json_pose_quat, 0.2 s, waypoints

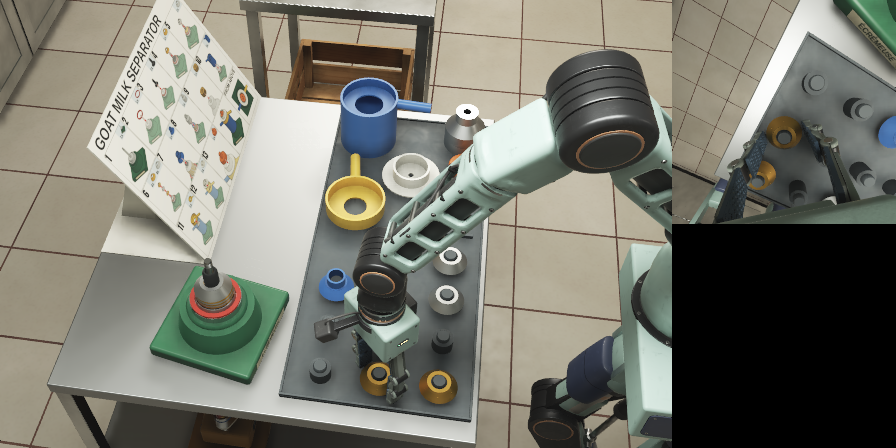R 443 82 894, -1 0 -100, 70 -72 0, 63. Base. Camera 391 713 2028, 11 -62 -78, -99 -16 -2
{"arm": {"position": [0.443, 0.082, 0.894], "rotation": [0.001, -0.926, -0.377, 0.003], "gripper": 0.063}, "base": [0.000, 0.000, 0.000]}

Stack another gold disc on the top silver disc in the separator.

{"arm": {"gripper": 0.051}}
